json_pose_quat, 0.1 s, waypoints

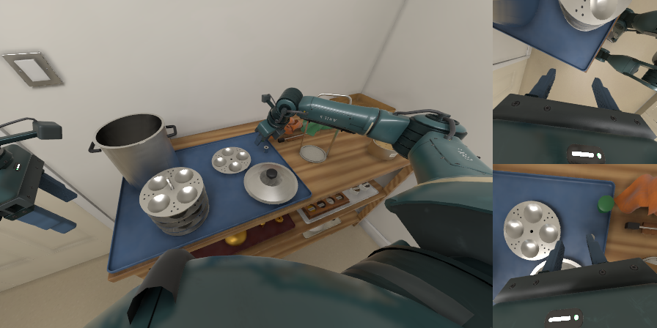R 569 -280 95, 46 12 -88, 33 -94 5, 42. L 381 230 197, 2 -13 -99, -97 -25 2, 70. Base. Camera 105 -30 479, 66 -26 -70, -37 -93 0
{"right": {"position": [0.569, -0.280, 0.095], "rotation": [0.018, -0.955, -0.169, -0.243], "gripper": 0.042}, "left": {"position": [0.381, 0.230, 0.197], "rotation": [0.045, 0.788, -0.612, 0.045], "gripper": 0.070}, "base": [0.000, 0.000, 0.000]}

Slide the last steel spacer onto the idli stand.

{"right": {"position": [0.583, -0.311, 0.074], "rotation": [0.011, -0.963, -0.070, -0.259]}}
